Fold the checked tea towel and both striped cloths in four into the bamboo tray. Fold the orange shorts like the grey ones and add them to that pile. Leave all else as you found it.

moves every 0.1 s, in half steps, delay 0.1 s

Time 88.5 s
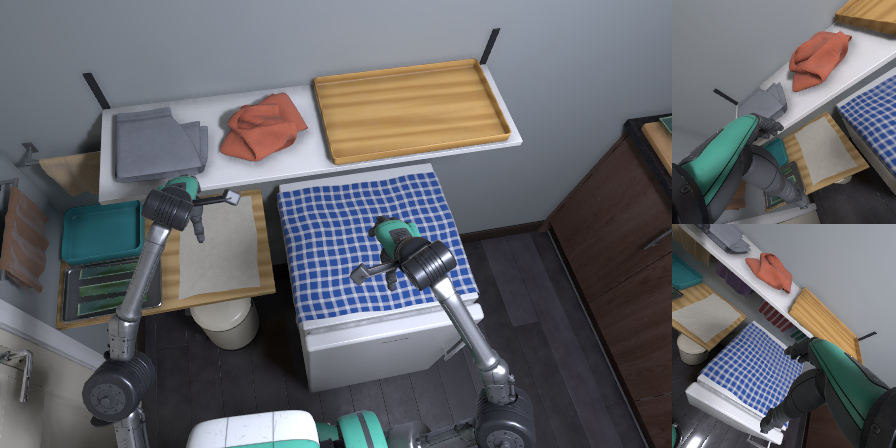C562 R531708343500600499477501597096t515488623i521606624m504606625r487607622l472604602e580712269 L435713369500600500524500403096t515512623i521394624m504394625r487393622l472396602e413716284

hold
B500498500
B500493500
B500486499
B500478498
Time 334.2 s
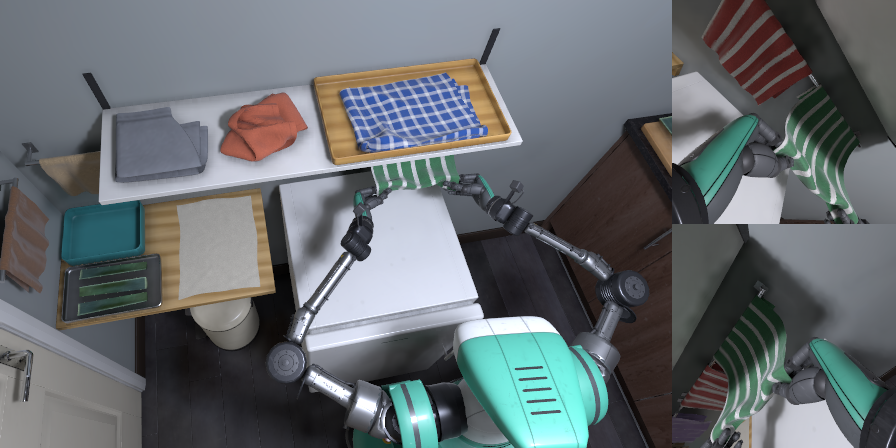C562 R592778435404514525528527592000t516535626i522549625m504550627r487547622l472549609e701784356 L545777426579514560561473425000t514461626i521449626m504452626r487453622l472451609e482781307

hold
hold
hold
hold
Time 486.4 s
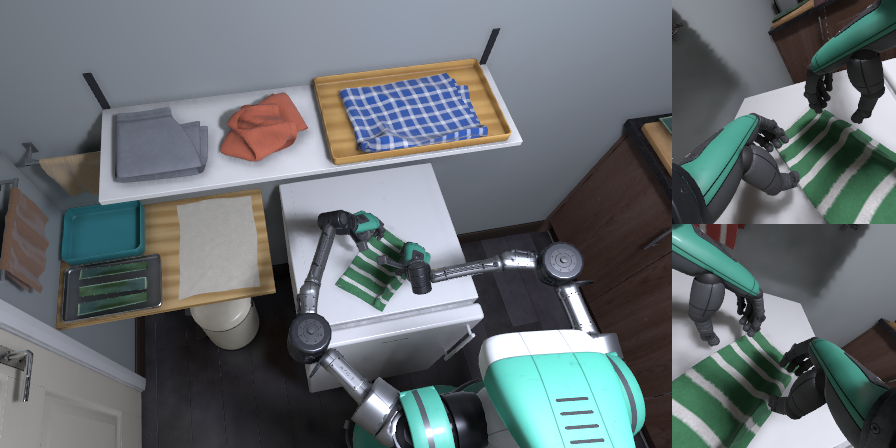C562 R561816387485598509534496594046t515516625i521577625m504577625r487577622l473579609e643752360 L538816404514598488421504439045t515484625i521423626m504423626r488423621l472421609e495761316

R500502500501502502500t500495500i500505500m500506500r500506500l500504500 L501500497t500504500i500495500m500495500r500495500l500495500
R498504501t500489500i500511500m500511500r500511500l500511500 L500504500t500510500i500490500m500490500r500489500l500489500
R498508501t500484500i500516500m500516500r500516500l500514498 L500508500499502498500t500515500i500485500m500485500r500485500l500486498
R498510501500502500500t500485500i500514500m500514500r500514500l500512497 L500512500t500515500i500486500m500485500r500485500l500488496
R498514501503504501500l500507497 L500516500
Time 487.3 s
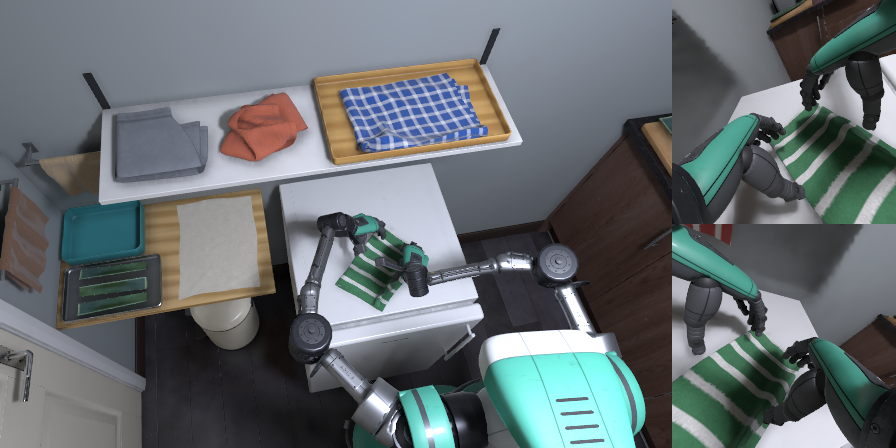C562 R560820388484598511537496593084t515497625i521596625m504596625r487596622l473595607e642755360 L538820404515598488420504440083t515502625i521404626m504404626r488403622l473406607e495763317

R498518501501504502500 L500518500499502498500
R498518501501506502500 L500518500
R498518501e488504497 L500518500500502500500
R498518501501504502500 L500518500
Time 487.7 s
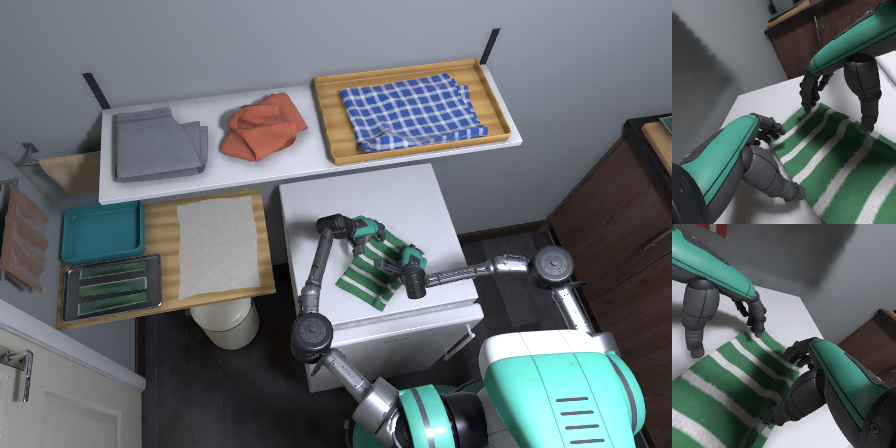C562 R559825388483598513541495591084t515497625i521596625m504596625r487596622l473596607e640758359 L537825404515598487420505441084t515503625i521404626m504404626r488403622l473406607e497766318

R496518502501504502500 L500516500499502498500
R498520501501504502500 L499518498
R496516502503504501500 L499518498500502500500
R498514501503504501500 L500516500500502500500
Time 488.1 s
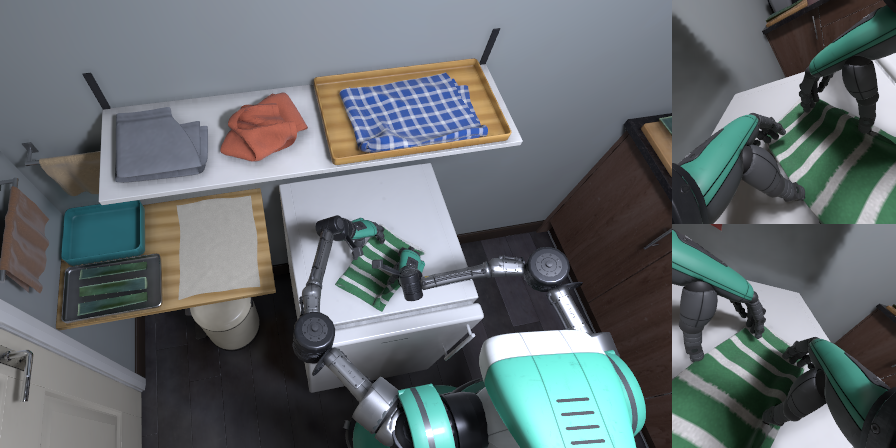C562 R559828388482597514543495590084t515497625i521596625m504596625r487596622l473596607e639759359 L537828404516598486419505442084t515503625i521404626m504404626r488403622l473406607e497767318

R497512499500504500500 L500512500
R500510500 L500510500
R500506500500502500500 L500506500500502500500
R500504500
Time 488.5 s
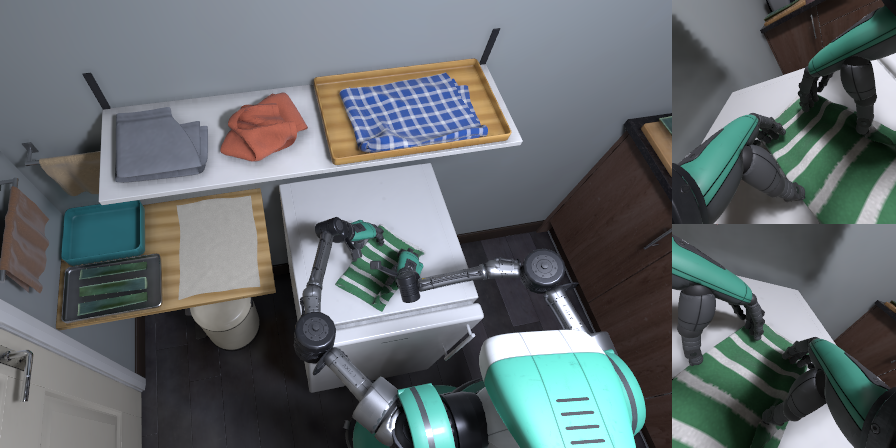C562 R559831389482597515546495589084t515497625i521596625m504596625r487596622l473596607e637761359 L537831404516598486418505442084t515503625i521404626m504404626r488403622l473406607e498769319

hold
hold
hold
R501500497 L501500497500498500500
R500502496500498500500 L501502497499496498500e496492497
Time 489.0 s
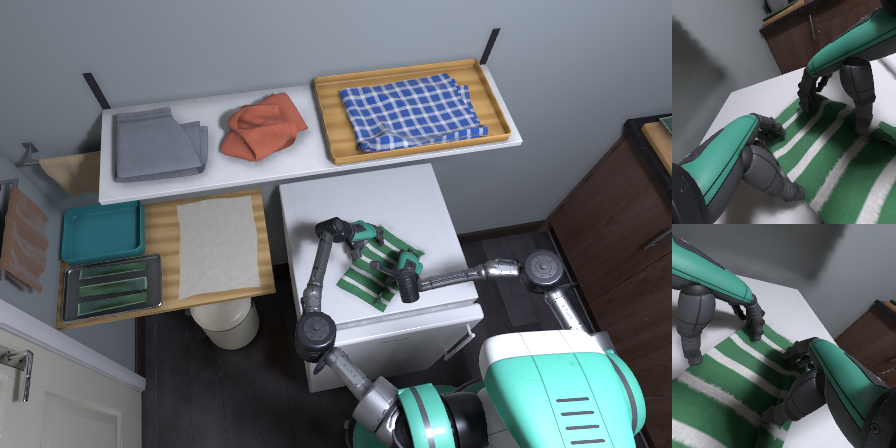C562 R558832389482597515546495589084t515497625i521596625m504596625r487596622l473596607e637762359 L537832404516598486418505443084t515503625i521404626m504404626r488403622l473406607e498769319

R499502494 L502502495497494499500e493492495
R499502494500496500500 L501502493497494499500
R500502496 L501504493497494499500
R501500497 L500502496
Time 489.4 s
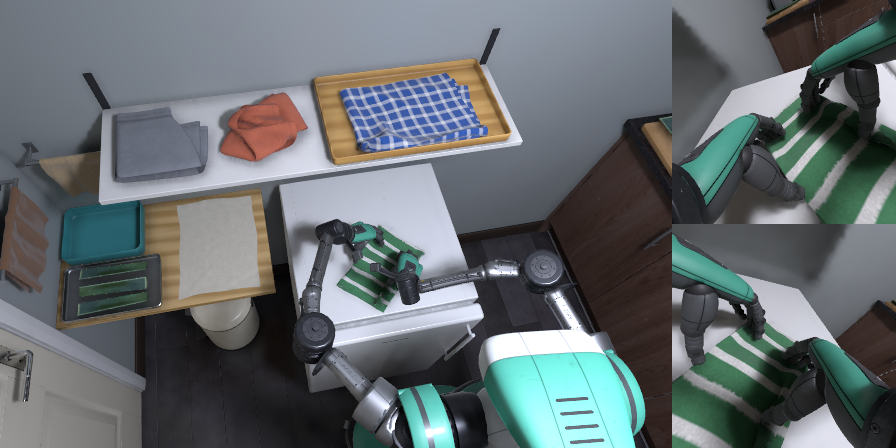C562 R558832387482597514545495589084t515497625i521596625m504596625r487596622l473596607e637762359 L538832403517597485420505440084t515503625i521404626m504404626r488403622l473406607e497768318

L501500497500498500500
L501500497
hold
hold
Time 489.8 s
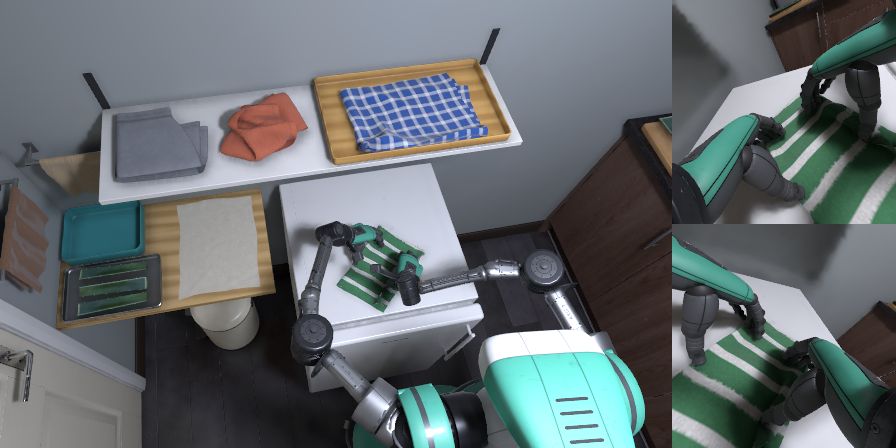C562 R558832387482597514544495590084t515497625i521596625m504596625r487596622l473596607e637762359 L538832402518597485421505439084t515503625i521404626m504404626r488403622l473406607e496768317

R499500498
R499502498 L502502499
R498506501 L502506499
R498506501 L502508499
R498506501 L502508499
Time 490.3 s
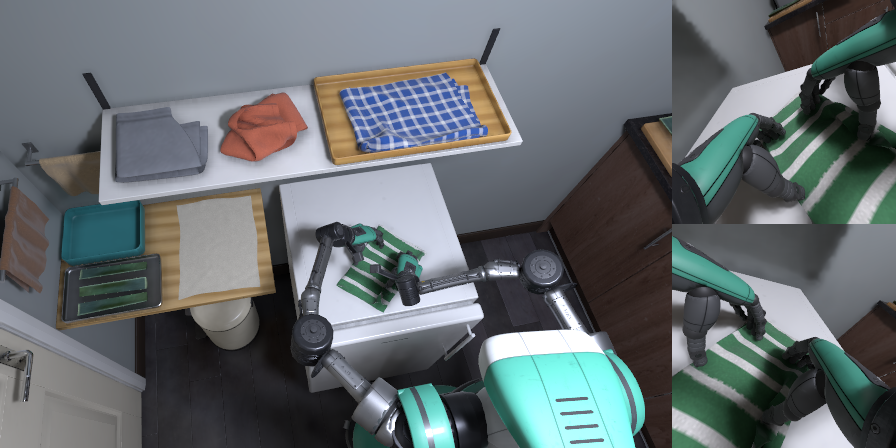C562 R558833387482597514544495590084t515497625i521596625m504596625r487596622l473596607e637762359 L538833402518597485421505439084t515503625i521404626m504404626r488403622l473406607e496769317

R498506501 L501508497
R500508500t500501500 L501508497
R500508500 L501510497t501499500
R498508501500500500500
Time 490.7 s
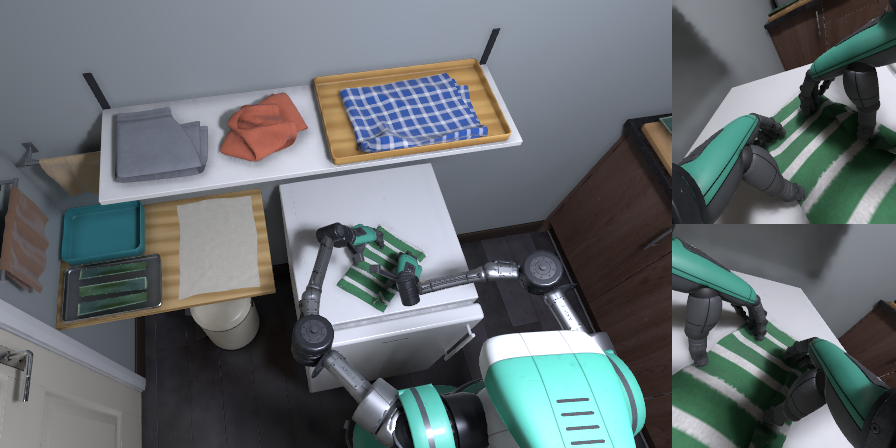C562 R558834387482597514544495590084t515497625i521596625m504596625r487596622l473596607e637763359 L538834402517597485421505439084t514504624i521404626m504404626r488403622l473406607e496769317

hold
Rt500501500
Lt502498500
hold
Rt500503500i500497500m500497500r500497500l500497501 Lt501496500i500502500m500502500r500503500l500504502
Rt500506500i500495500m500495500r500495500l500495502 Lt500493501i500504500m500504500r500505500l500506502
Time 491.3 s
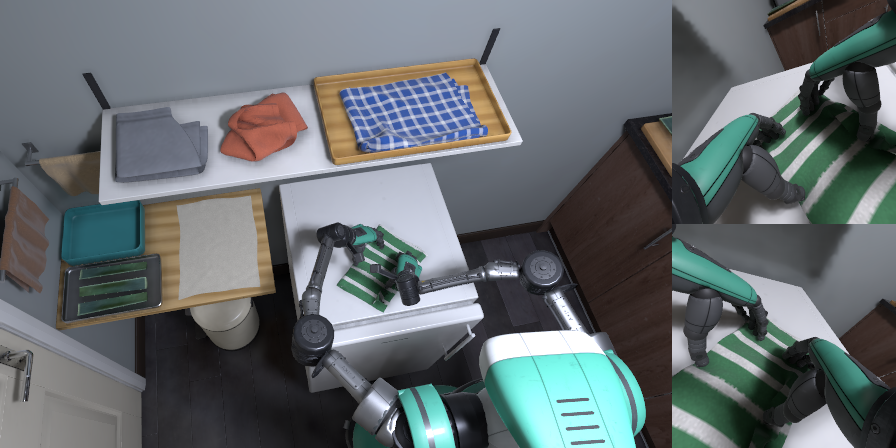C562 R558834387481597514544496590084t515497624i521596625m504596625r487596622l473596607e637763359 L538834402517597485421504439085t515504624i521404626m504403626r488403622l473406607e497769317

Ri500495500m500495500l500495502 Lt500492501m500505500
R501506502t500507500i500495500m500495500r500495500l499495501 Li500504500m500505500r500505500l500505500
Rt500507500i500495500m500495500r500495500 Li500504500m500505500r500505500l500504500
R502508504t500507500i500495500m500495500r500495500l500497500 L500510500t500494500i500504500m500505500r500505500l500504500
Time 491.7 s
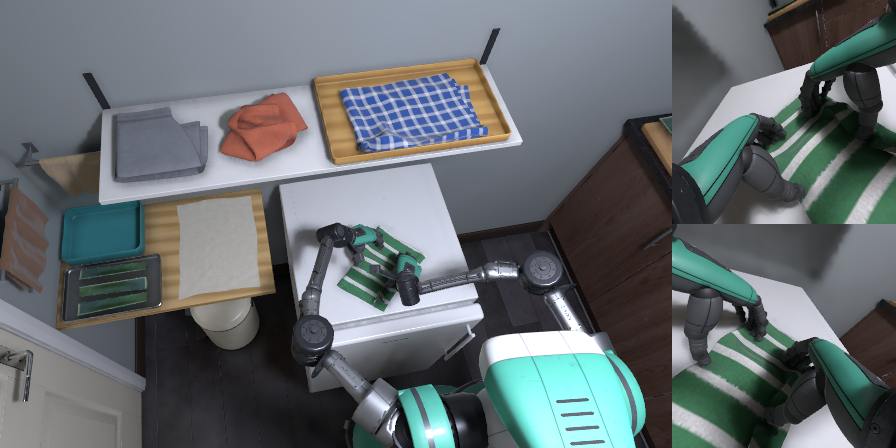C562 R558834387481597514544496590074t515501624i521589625m504590625r487591622l473587610e637763359 L538834402517597485421504439077t515501624i521409626m504409625r488409621l473414609e496769317

Rt499507500i500495500m500495500r500495500l500496500 Li500504500m500505500r499505500l500505500
Rt499508501i500495500m500495500r500495500 Lt499494500i500504500m500505500r499505500
Rt499508501i500495500m500495500r500495500l500496500 Lt499493501i500504500m500505500r500505500l500504500
Ri500495500m500495500r500495500l500497500 L500510500t499493501i500504500m500505500r500505500l500504500
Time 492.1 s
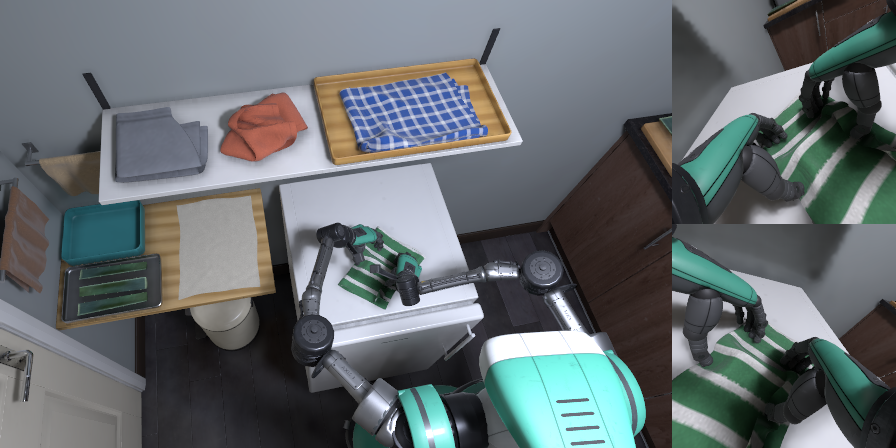C562 R558834387481597514544496590064t516505624i521583625m504585625r488586621l473582610e637763359 L538834402517597485421504439069t516499624i521414626m504414625r487414621l473420609e497769317

Ri500495500m500495500r500495500l500497500 Li500504500m500505500r500505500l500504500
Ri500495500m500495500r500495500l500497500 Lt499494500i500505500m499505500r500505500l500504500
Ri500495500m500495500r500495500l500497500 Li500505500m499505500r500505500l500504500
R501508502t499505500i500495500m500495500r500495500l500497500 Li500505500m500505500r500505500l500504500
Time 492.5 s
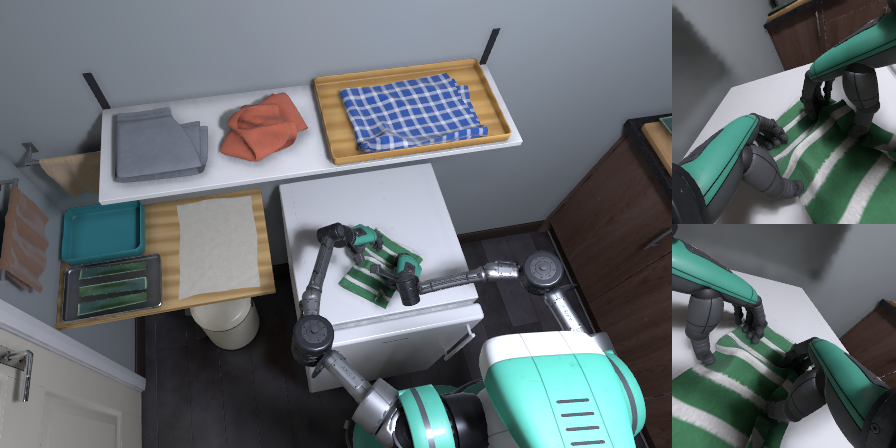C562 R558834387481597514544496590055t516508625i521577625m504579625r488580621l473578610e637763359 L538834402517597485421504439061t516496624i521420626m504420626r488420621l473425609e497769317

Ri500495500m500495500r499495500l500497500 Lt499494500i500505500m500505500r500505500l500504500
Rt498505500i500495500m500495500r499495500l500497500 Lt499493500i500506500m500505500r500505500l500505500
Rt498506500i500495500m500495500r499495500l500497500 Li500506500m500505500r500505500l500505500
Ri500495500m500495500r500495500l500496500 Lt499493500i500506500m500505500r499505500l500505500
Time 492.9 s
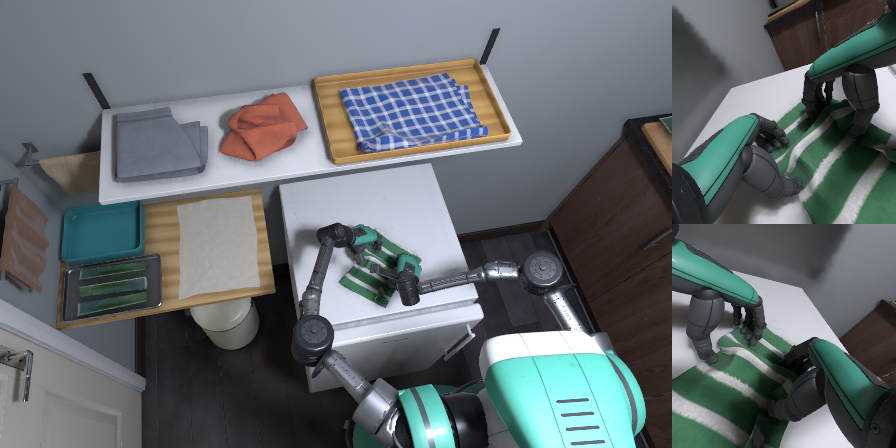C562 R558834387481597514544495590047t516510625i521570625m504574625r488575621l472575610e637763359 L538834402517597485421505439052t516492624i521427626m505425626r488425621l473430609e497769317

Rt499506500i500495500m500495500r500495500l500496500 Lt499493500i500506500m499505500r499505500l500505500
Rt499506500i500495500m500495500r500495500l500496500 Lt499493500i500506500m499505500r500505500l500505500
Rt499506500i500495500m500495500r500495500l500495500 Lt499493500i500506500m499506500r500505500l500505500
Rt499507500i500495500m500495500r500495500l500495500 Lt499493500i500506500m500506500r500505500l500505500
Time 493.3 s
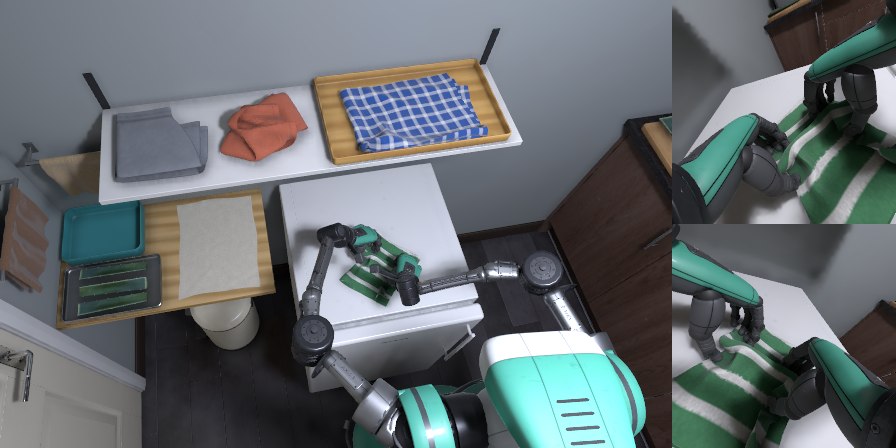C562 R558834387481597514544495590035t516516625i521564625m504568625r488570622l472569610e637763359 L539834402518597485421505439038t516486624i521435626m504430626r488431622l472437609e496769317

Rt499507500i500495500m500495500r499495500l500494500 Lt499494500i500506500m500506500r500505500l500505500
R502510499t499507500i500495500m500495500r499495500l500494500 Lt499494500i500506500m500506500r500505500l500506500
Rt499507500i500494500m499495500r499495500l500494500 Lt499494500i500506500m500506500r500505500l500506500
Rt499507500i500494500m499495500r500495500l500494500 Lt499494500i500507500m499506500r500505500l500506500
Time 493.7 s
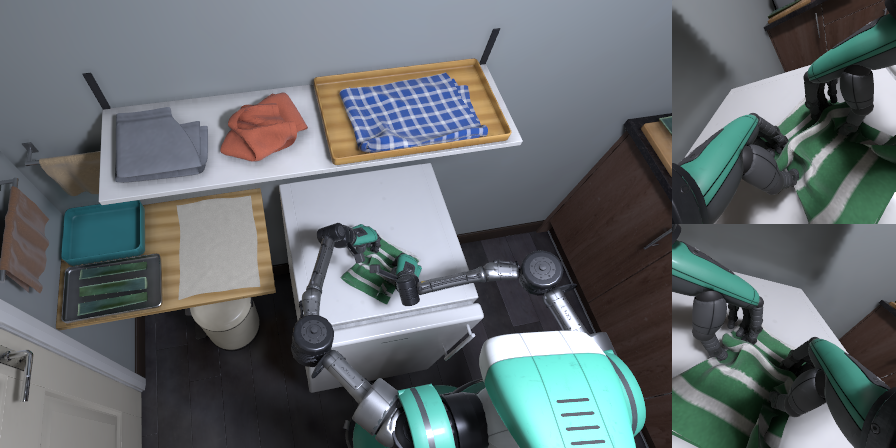C562 R558834388481597515544495590024t516522625i521558626m505563625r488565622l472563610e637763359 L539834402518597486421506439027t515480624i521441626m505435626r488435622l472443609e496769317

Rt499507500i500494500m500495500r500495500l500494500 Lt500494500i500507500m499506500r500505500l500506500
Rt499507500i500494500m500495500r500495500l500494500 L493512499498498501500t500494500i500507499m499501499r500505500l500505500
Rt499507500i500494499m500494500r499495500l501494499 Lt500493500i500507498r500505500
Rt499507500i500494499m500494500r499495500l501493499 Lt500493500r499505500
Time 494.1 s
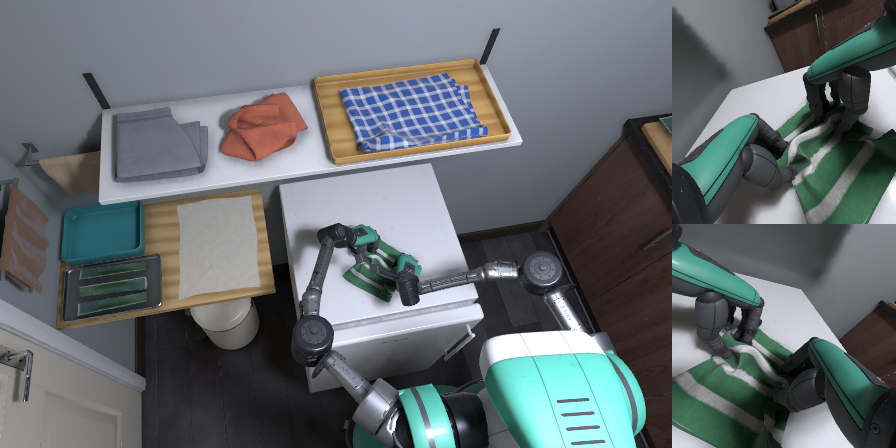C562 R558834388481597515544494590011t516529625i521552626m504558626r488561622l472555610e637763359 L539834402518597486421506439014t515473625i521449626m504439625r488441622l472450610e496769317

Rt500508500m500495500r499495500 Lt500493500r499500500
Rt500509499m500494500r500495500l500497500 Lt500493500
Rt500505498m500494499r500495500 Lt500492499
Rt500509498i499496499m500498499r500492500 Lt500492499
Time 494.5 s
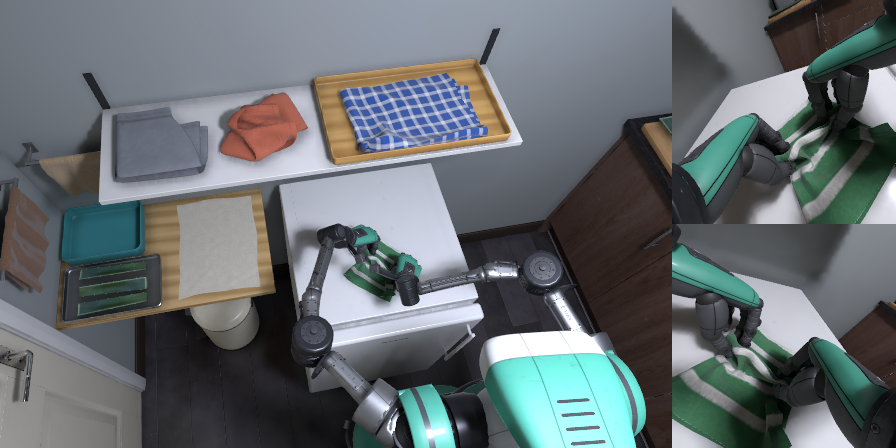C562 R558833388481597515544494590004t516532626i522549625m504553626r488555622l473549609e637763359 L539834401518597486421506439008t515467625i522451625m504438625r488442621l472451609e496769317

Rt500514496i499494498m500498498r500493500 L495514503t500492499m500499500
Rt501518495i499492497m500497498r500498499 L495512503t500494498i499502499m501500500l501496500
Rr500498499 Lt501490497i499505498m500502500l501497500
Rr500498499 Lt501487496i499507498m500503500r500501500
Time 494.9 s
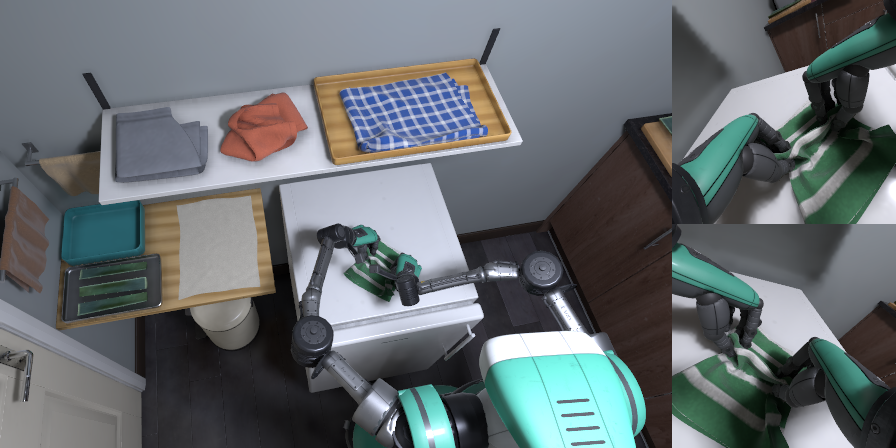C562 R558834388482597515544494590003t516533626i522550625m504552625r488550622l472549609e637763359 L539834401518597486421506439006t515465625i522449626m504437625r488441621l473449609e496769317

R502510499r500499500
hold
Li498508497m500502499
hold
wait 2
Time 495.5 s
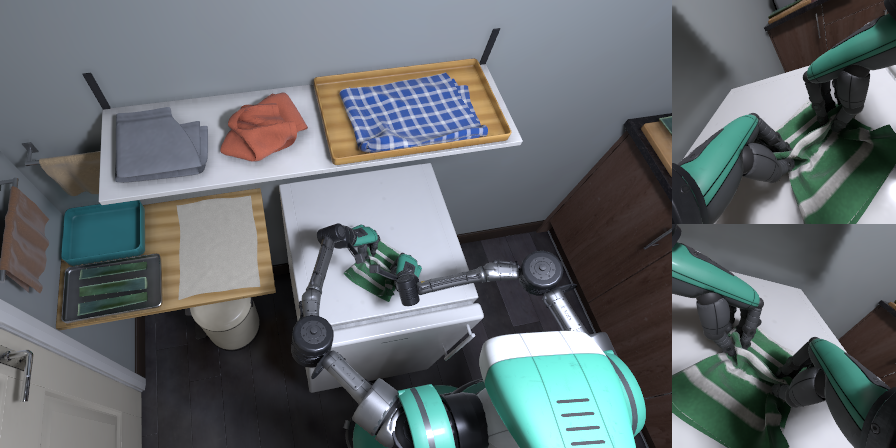C562 R558834388481597515544495590003t516533626i522550625m504552625r488550621l472549609e637763359 L539834401518597486421506439004t515464625i521449626m504439624r488442621l473448609e496769317

hold
hold
R502512499
hold
hold
R502510499
L494514501
hold
L492512502
R502512499
hold
R502510499
hold
L495514503
R502512499
hold
R502510499 L492512502
hold
hold
R502512499
hold
R502510499 L495512503
hold
hold
hold
R502512499
hold
R502510499
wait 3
R502512499
hold
hold
R502506499 L495508503
R502500499 L495502503
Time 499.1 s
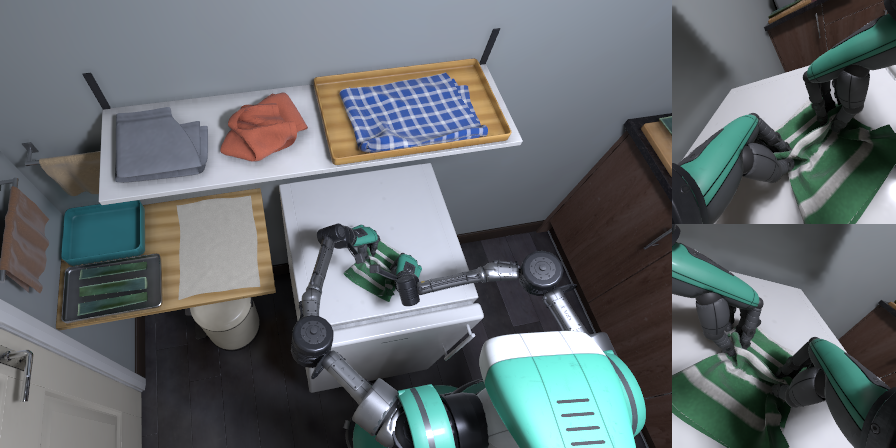C562 R558834388481597515544495590003t516533626i522549625m504552625r488550621l472549609e637763359 L539834401518597485421506439004t515464625i521449626m504440624r488442621l473448609e496769317

R500492500 L494494501
R500482500 L494484501m500501500
R502472499 L496472500
R504466498 L498464501
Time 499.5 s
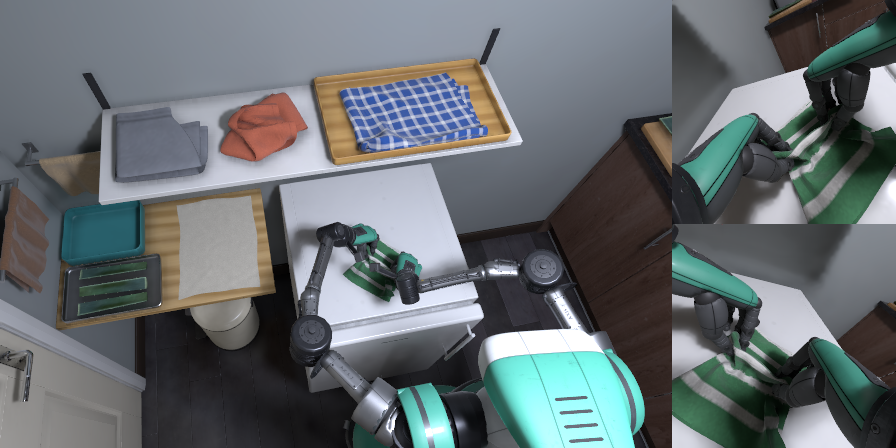C562 R558831388482597514544495590003t516533626i522550625m504552625r487550622l472549609e637763359 L538832402518597485421505439003t514463625i521449626m504441624r488442621l473448609e496769316

R502464499r500499499 L498462501l500501500
R501464497 L498464501
R501470497e502478499 L498470501
R502474499 L498474501
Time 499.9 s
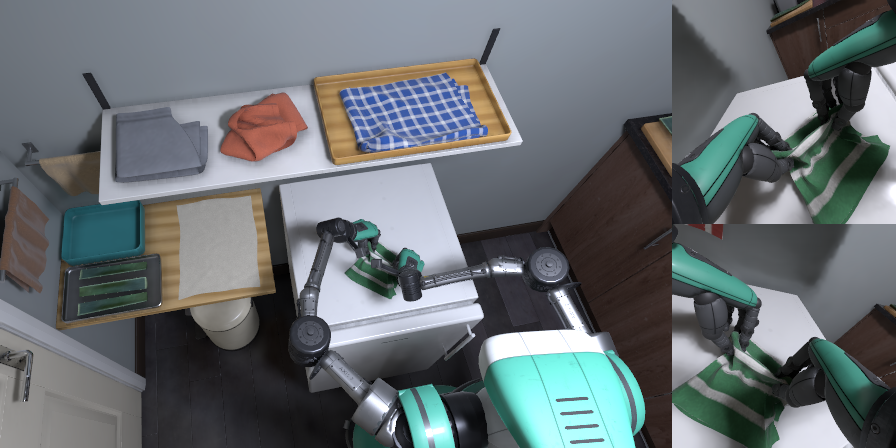C562 R558824387482597514544495590002t516534626i522550625m504552625r487549621l472549609e638759359 L539824402518597485421505438003t514463625i521448626m504441624r488442621l473449609e495766316

R500480500 L498478501
R502488499 L497484499
R500492500
Lm500501500
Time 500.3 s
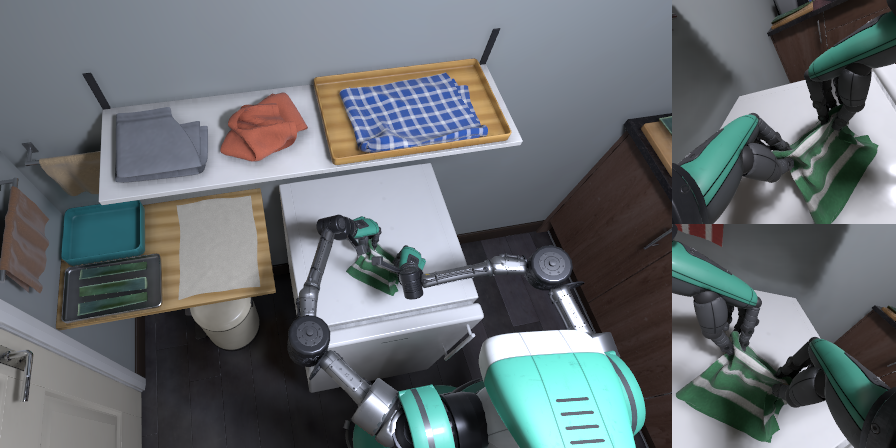C562 R558820387482597514544495590002t516534626i522550625m504552625r487549621l472549609e639757359 L539821402518597485421505438003t514463625i521448626m504441624r488442621l473449609e494764315

R500500500
hold
Lt502488496
hold
R502498499 L498498501
R501494497500498500500 L500492500
R503486496501494502500 L501486497
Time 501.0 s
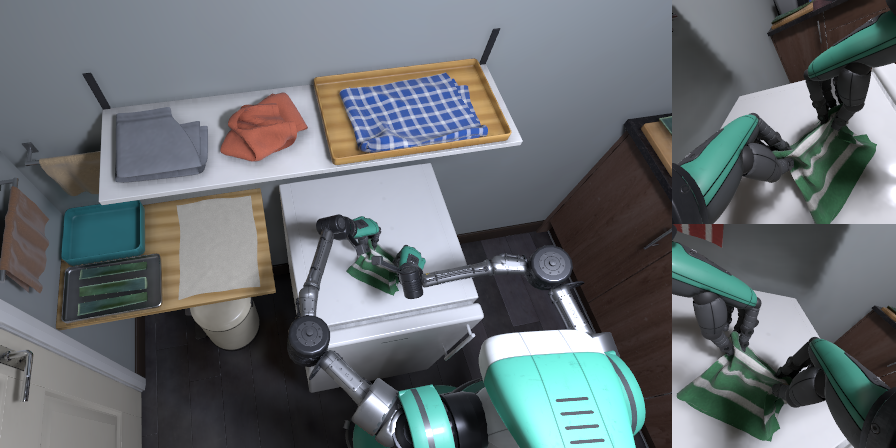C562 R558820387482597514544495590002t516534626i522550625m504552625r487549621l472549609e639756359 L538820402518597485421505438002t514462624i521448626m504441624r488442621l473449609e494764315

R504478494503492501500 L499478494502498499500e493484495
R505470491503490501500 L501470493501496497500
R506462490504490500500 L502460490
R506454490504490498500 L504454489501496497500
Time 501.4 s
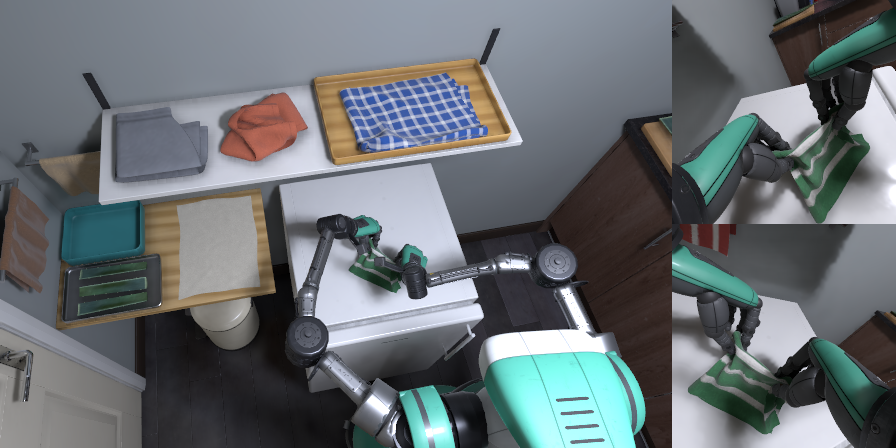C562 R558816386480597515539494592002t516534626i522550625m504552625r487549621l472549609e641754359 L539816401519597486422506438002t514462624i521448626m504441624r488442621l473449609e493761314

R507450492504492498500 L506450488503496496500
R510452493504494498500e514468498 L506450488503498496500
R511452495505494497500 L506450490505498496500
R511452495505494497500 L507450492505496496500
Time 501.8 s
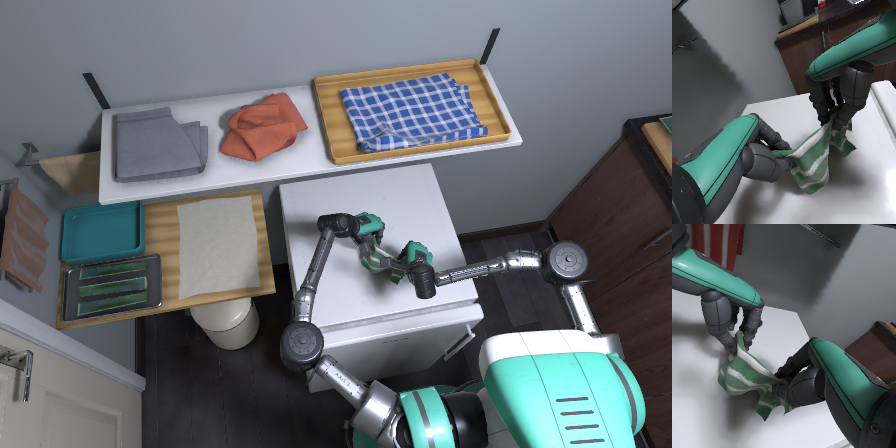C562 R560806385480597516534491594002t516534626i522550625m504552625r487549621l472549609e645749359 L540807398521597487424508436002t514462624i521448626m504441624r488442621l473449609e491758311

R513452498505492497500 L507452492505492496500
R514452502506490495500 L508450494506490495500e488482479
R518454505508486494500 L510452493508486494500e486480476
R522456505509482496500 L512454492508484494500e485480469
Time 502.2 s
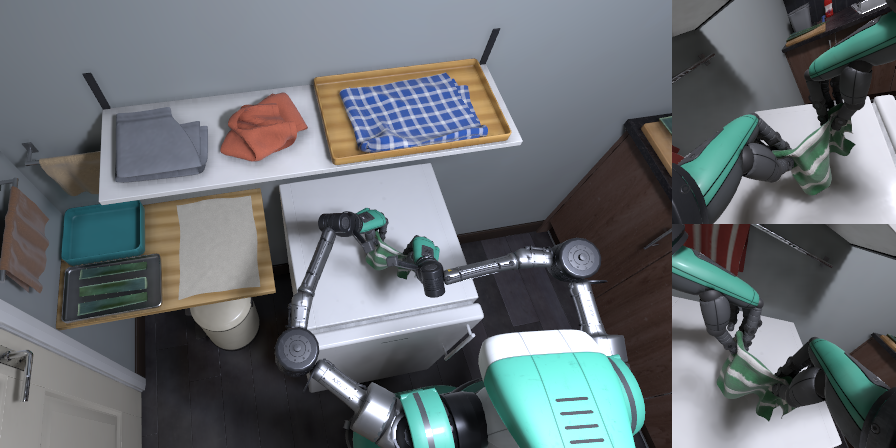C562 R562796385482596519528486595002t516534626i522550625m504552625r487549621l472549609e649743359 L542797397525597492427514433002t514462624i521448626m504441624r488442621l473449609e488755307

R523458507509480496500 L514458491509482496500e485484469
R523460507511480495500 L516458492509482496500
R524466508511480495500 L516466492509480496500
R525464510509480496500 L517462494511480495500
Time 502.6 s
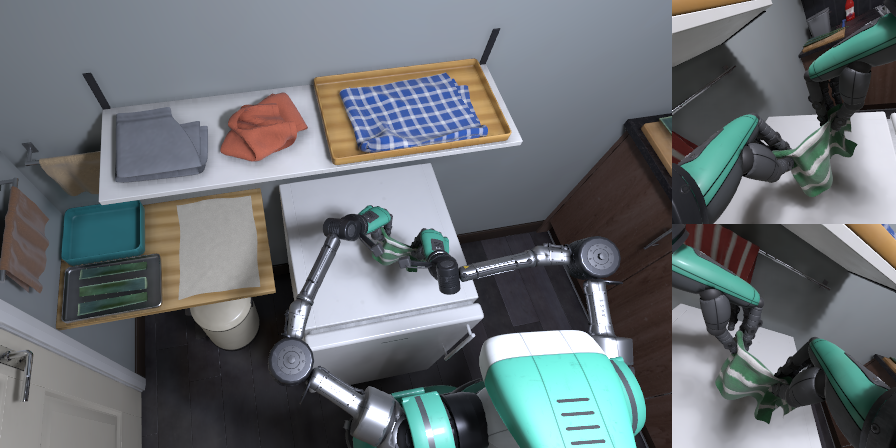C562 R567787386482596524514479597002t516534626i522550625m504552625r487549621l472549609e657739358 L545788396529596502437520425002t514462624i521448626m504441624r488442621l473449609e485752300

R525466510509480496500 L517466494511480495500
R524464508512482497500 L517466494512482497500
R524464508512482497500 L519464493510482497500
R525462510510482497500e549488487 L519462493510480497500
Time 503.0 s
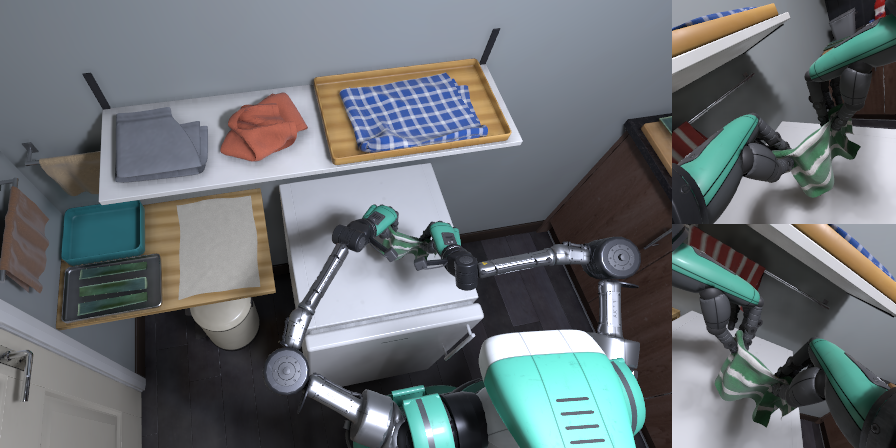C562 R572780389481594528500471596002t516534625i522550625m504552625r487549621l472549609e666736357 L549780395531594514449529419002t514462624i521448626m504441624r488442621l473449609e483750295

R527460509511482499500e549484483 L522460494512482497500
R527460509513482498500e548490484 L524458495513484498500
R525458510513484498500 L524458495513484498500
R525458510511486499500 L523458498513484498500
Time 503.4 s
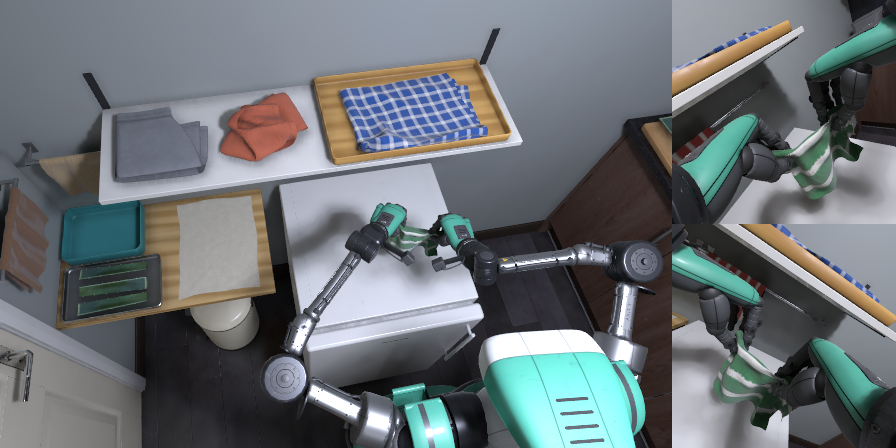C562 R577772391479592534487463592002t516534625i522550625m504552625r487549621l472549609e677734354 L553772395530592525461536416002t514462624i521448626m504441624r488442621l473449609e483746292

R525458510511486499500 L523458498511486499500e505476497
R525458510511486499500 L523456498511486499500e509472500
R525458510511488499500 L526458499511486499500
R527458509511488499500 L526458499511486499500
